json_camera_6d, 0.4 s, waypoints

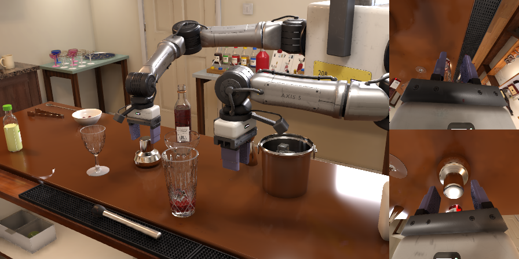R -158 23 1446, 4 93 36, -87 -14 47, 66. L 92 69 1003, 4 93 36, -59 31 -75, 32. Base. Camera 629, -4 -93 -36
{"right": {"position": [-0.158, 0.023, 1.446], "rotation": [-0.486, 0.335, -0.807, -0.873, -0.143, 0.467], "gripper": 0.066}, "left": {"position": [0.092, 0.069, 1.003], "rotation": [0.806, 0.181, -0.563, -0.591, 0.308, -0.746], "gripper": 0.032}, "base": [0.000, 0.000, 0.000]}

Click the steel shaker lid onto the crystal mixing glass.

{"right": {"position": [-0.156, 0.051, 1.457], "rotation": [-0.486, 0.333, -0.808, -0.873, -0.143, 0.466], "gripper": 0.066}, "left": {"position": [0.092, 0.069, 1.002], "rotation": [0.806, 0.181, -0.563, -0.590, 0.308, -0.746], "gripper": 0.032}, "base": [0.000, 0.000, 0.000]}
